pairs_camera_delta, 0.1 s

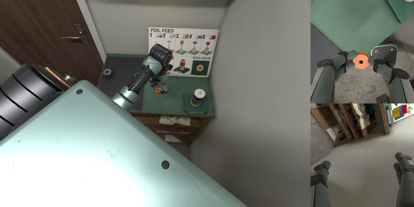R 216 462 652, 21 -48 85, 38 -77 -52, 126, tips 0 -75 146, 12 74 147, -12 74 147. L 21 -75 782, 0 48 88, 66 66 -36, 22, tips 0 20 145, 12 -18 146, -12 -22 147. Base. Head 39 61. Camera 822, 0 -48 -88

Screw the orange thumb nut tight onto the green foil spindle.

R: rotation rx=+0.0 ry=+0.0 rz=+0.0 thumb thumb_x=+0 thumb_y=+0 thumb_z=+0 | L: position x=+55 y=+0 z=-7 rotation rx=+0.3 ry=-0.7 rz=-1.3 grip=-15 thumb thumb_x=+0 thumb_y=-14 thumb_z=-5 index index_x=+0 index_y=+9 index_z=-3 middle middle_x=+0 middle_y=+12 middle_z=-4 | base forward=+0 left=+0 turn_left=+0.0
